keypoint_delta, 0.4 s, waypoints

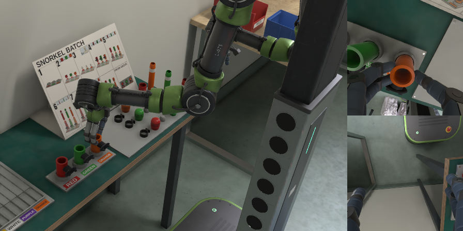R 298 1098 1737, 0 100 -1, -60 -1 -80, 126, tips 0 -75 146, 12 74 147, -12 74 147. L -147 1146 1309, -2 100 -3, 36 4 93, 26, tips 0 20 143, 12 -23 146, -12 -24 145. Base. Camera 1984, 6 62 79, 99 -10 0

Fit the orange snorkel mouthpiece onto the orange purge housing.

R498500500500499500500500500i500500500m500500500 L500502499503500505500500496t500503500i500497500m500498500 B500500500
